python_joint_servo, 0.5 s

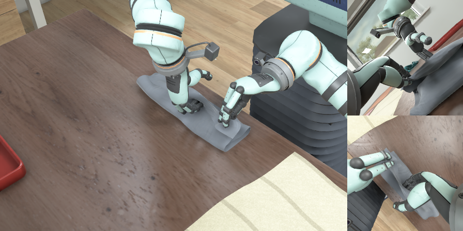R joints 101 24 -62 65 149 -138 110, 507 10 64, -82 -9 -57, 57 6 -82, 45, tips 13 10 104, 18 68 105, 3 68 105. L joints 52 42 -51 137 13 -109 106, 527 92 55, 67 -7 -74, -74 0 -68, 0, tips 12 -31 105, 18 -40 105, 4 -40 106. Torso joints 120. Base. Camera 957 494 629, -44 -57 -69, -75 66 -6
right.servo_j([1.764, 0.426, -1.084, 1.127, 2.600, -2.413, 1.919])
right.gripper.move(0.045)
right.move_thumb(0.013, 0.010, 0.104)
right.move_index(0.018, 0.068, 0.105)
right.move_middle(0.003, 0.068, 0.105)
left.servo_j([0.906, 0.738, -0.896, 2.393, 0.232, -1.895, 1.857])
left.gripper.move(0.000)
left.move_thumb(0.012, -0.031, 0.105)
left.move_index(0.018, -0.040, 0.105)
left.move_middle(0.004, -0.040, 0.106)
torso.move(0.120)
base.move(0.000, 0.000, 0.000)

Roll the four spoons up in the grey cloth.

right.servo_j([1.752, 0.468, -1.087, 1.234, 2.592, -2.381, 1.957])
left.servo_j([0.886, 0.735, -0.900, 2.425, 0.266, -1.939, 1.872])
left.move_thumb(0.014, -0.051, 0.097)
left.move_index(0.016, -0.028, 0.099)
left.move_middle(0.004, -0.034, 0.102)
